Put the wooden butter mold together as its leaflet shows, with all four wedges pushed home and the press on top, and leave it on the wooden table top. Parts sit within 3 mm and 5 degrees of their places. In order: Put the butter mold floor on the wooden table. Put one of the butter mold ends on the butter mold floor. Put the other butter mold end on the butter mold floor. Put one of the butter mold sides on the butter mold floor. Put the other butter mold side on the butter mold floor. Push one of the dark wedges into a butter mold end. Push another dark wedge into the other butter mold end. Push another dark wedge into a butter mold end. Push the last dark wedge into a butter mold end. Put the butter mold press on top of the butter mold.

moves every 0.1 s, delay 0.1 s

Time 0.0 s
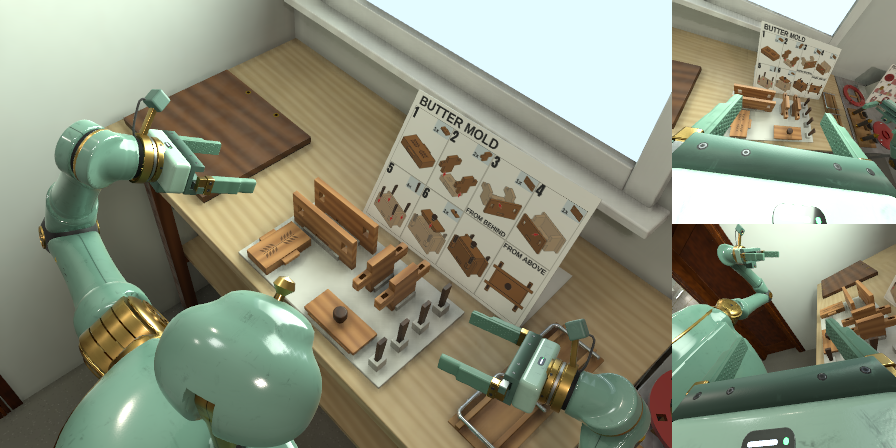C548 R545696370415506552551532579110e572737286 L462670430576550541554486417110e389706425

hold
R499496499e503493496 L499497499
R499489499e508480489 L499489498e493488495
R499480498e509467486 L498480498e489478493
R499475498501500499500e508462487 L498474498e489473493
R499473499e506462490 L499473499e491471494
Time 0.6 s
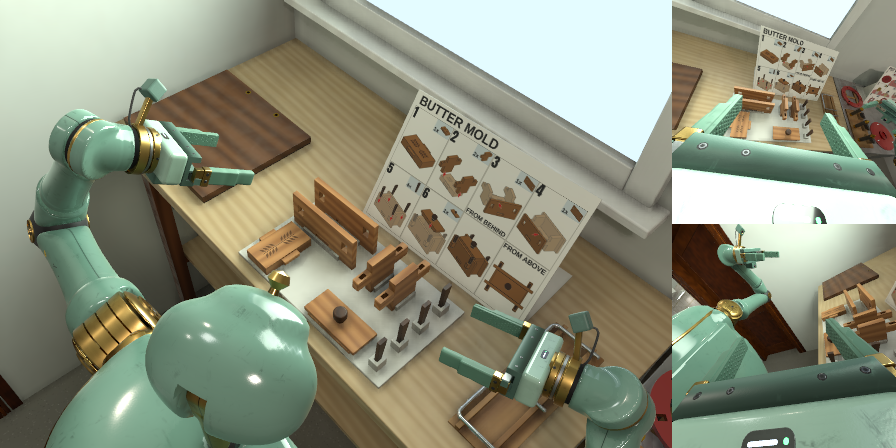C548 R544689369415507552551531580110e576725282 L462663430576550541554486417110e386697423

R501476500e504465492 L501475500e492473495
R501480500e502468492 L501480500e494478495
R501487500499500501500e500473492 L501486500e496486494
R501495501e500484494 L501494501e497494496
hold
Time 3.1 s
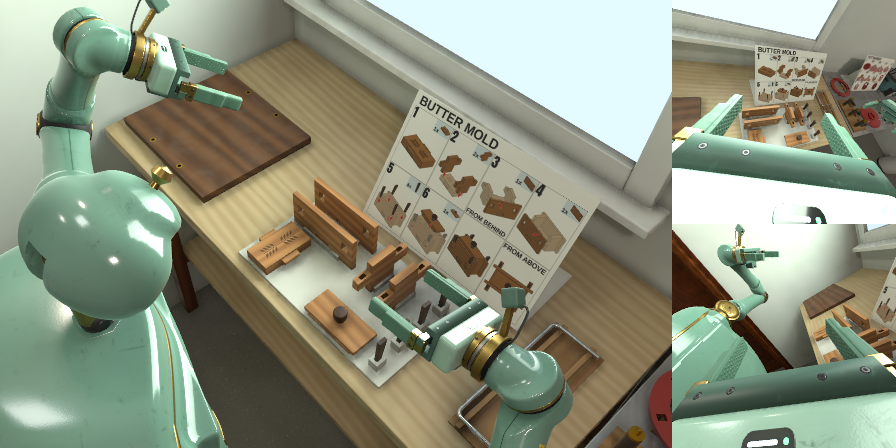C548 R521680382435506575573532560110e526709284 L461654464585550516527486405110e381687476

B492551461
B492551461
B493549463
B493546465
B493543467
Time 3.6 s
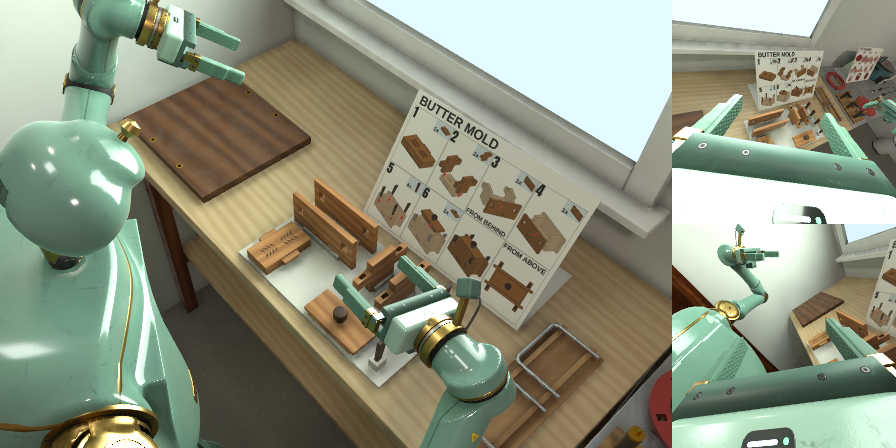C548 R511680390446507584580532550110e503709292 L463654480586550505514486402110e386687503

B494540469
B494537472
B495532475
B496528478
B496523482
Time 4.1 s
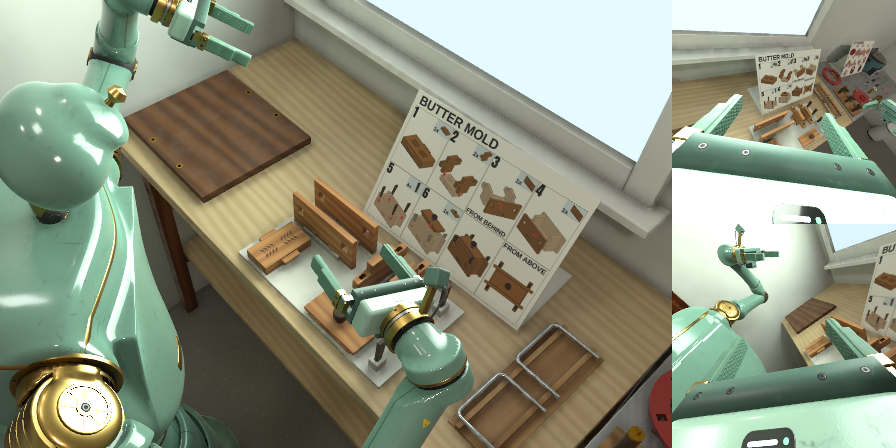C548 R505680396454506589585532542110e487709300 L466654490586550496504486401110e392687521

B496519486
B497514490
B499508493
hold
hold
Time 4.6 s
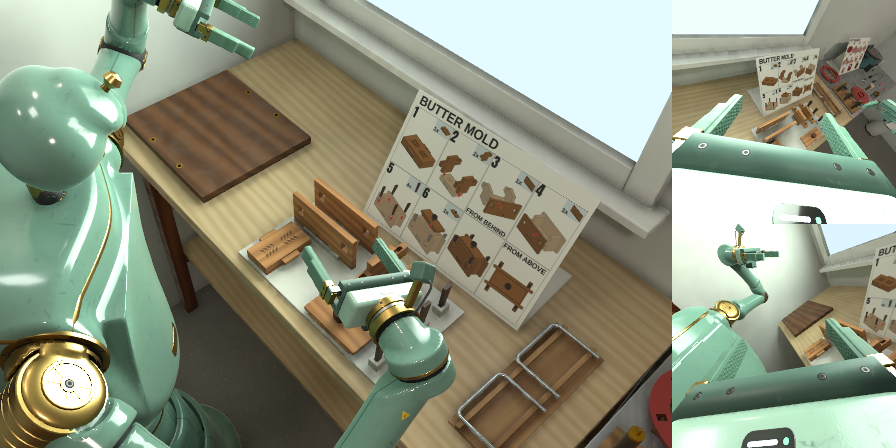C548 R504680398456507590586532539110e482709303 L467654493586550494501486401110e395687527

hold
hold
hold
hold
hold
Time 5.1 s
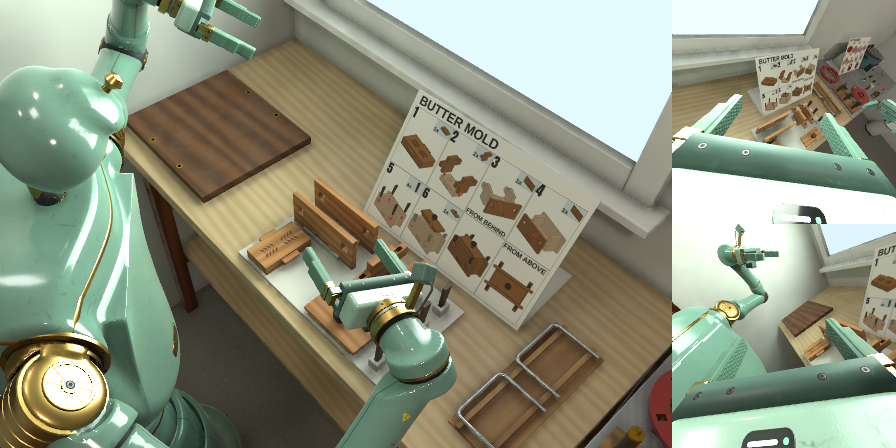C548 R504680397456506590586532540110e482709303 L467654493586550494501486401110e395687527

hold
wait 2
L501501499499500500500
L502503498498500501500
L504505497497500502500
L506507496497500503500e506501500
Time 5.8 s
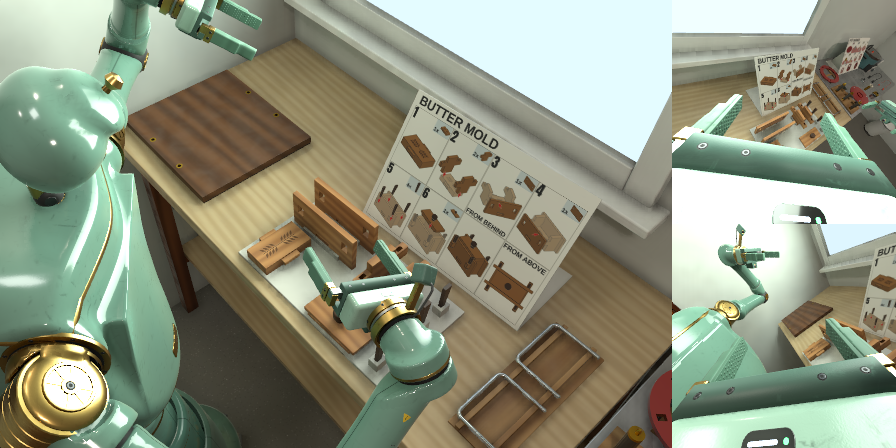C548 R504680397456506590586532540110e482709303 L468655492586551493502483401110e395687527

L508509495496500504500e509502500
L510511493494500505500e510501500
L511514491493500505500e510502499
L511516490493499506500e512503499
L512517488493499507500e512503500
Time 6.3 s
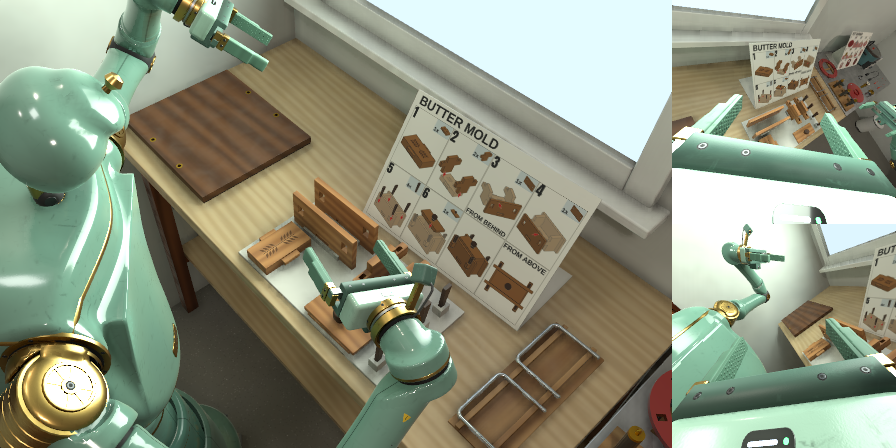C548 R504680397456506590586532539110e482709303 L474662488580558488505473404110e400688527

L513519486493499508500e513501500
L514521484492499509500e513501500
L514522482492499509500e517501498
L513523481493499510500e517502499
L512525480494499510500e517499498
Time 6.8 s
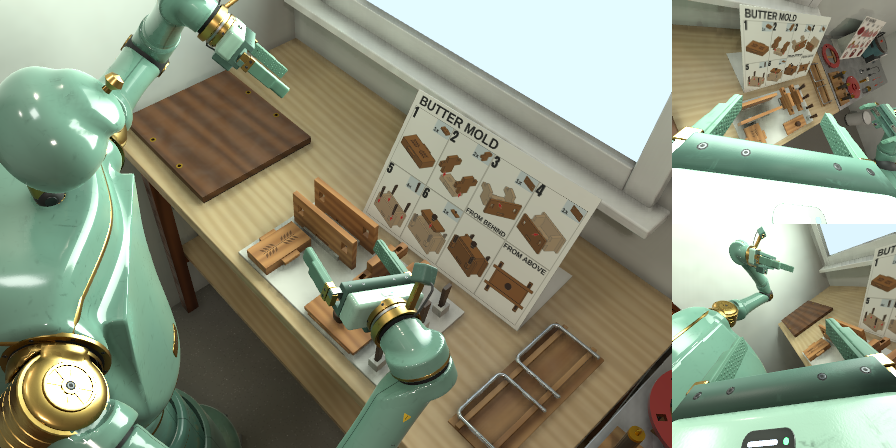C548 R504680397456506590586532539110e482709303 L481673480571567481512462408110e409688527

L511526479495498511500e518498498
L509527478496498511500e519497497
L508528478496497512500e519495497
L506529479497497512500e517494497
L504529481499496512500e516492498
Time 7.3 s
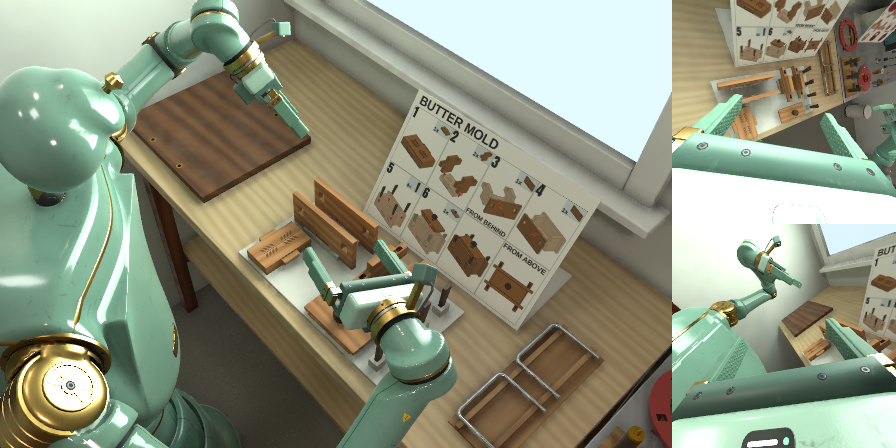C548 R504680397456506590586532540110e482709303 L487688469556580479525459412110e418686525

L502530483500496511500e515491497
L500530486501495511500e515491497
L498529489503495511500e515490497
L497528491504494510500e514489497
L495527494504494509500e512488496
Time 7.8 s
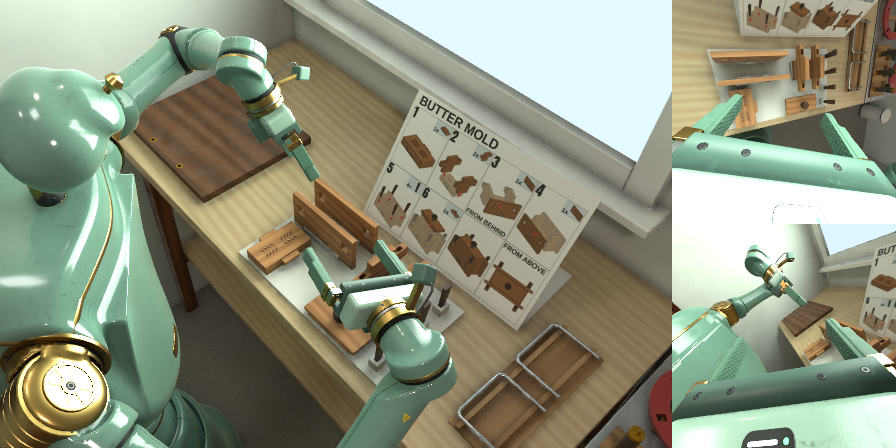C548 R504680397456506590586532540110e482709303 L487704461540590485540468414110e427681524

L494526498505494509500e510488498
L494525501506494508500e511488496
L494523503506493507500e509488497
L493520506506493506500e506488498
L492518507506493506500e506488498
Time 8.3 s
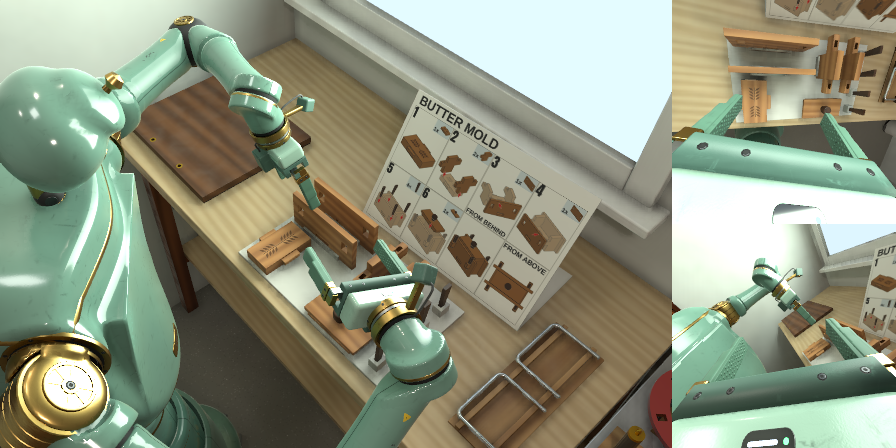C548 R504680397456506590586532540110e482709303 L485718461527596499554484418110e431675522

L492516508506494505500e506489497
L493514508505495504500e503491499
L494512508505495503500e503492499
L495509508504496503500e503493498
L496506506503497502500e501494500
